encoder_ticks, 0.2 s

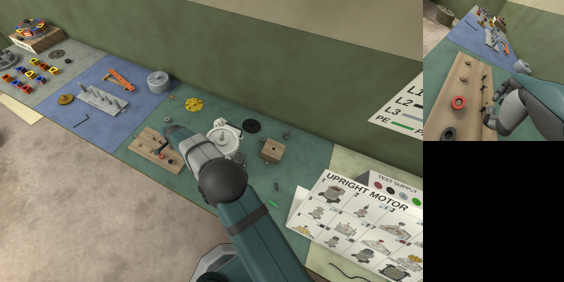R joints -89 68 62 12 0, 54 737 834, 0 0 -100, 2 100 0, 5, tips 18 32 107, 18 61 108, 6 43 74. Torso joints 671. Base. Head 58 58. Camera -24 232 1609, 28 45 -85, 85 -53 0
1032,2827,2755,2190,2051,5,18,32,107,18,61,108,6,43,74,671,0,0,2048,2709,2707

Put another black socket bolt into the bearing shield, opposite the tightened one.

1032,2841,2745,2185,2051,5,18,32,107,18,61,108,6,44,74,671,0,0,2048,2708,2707
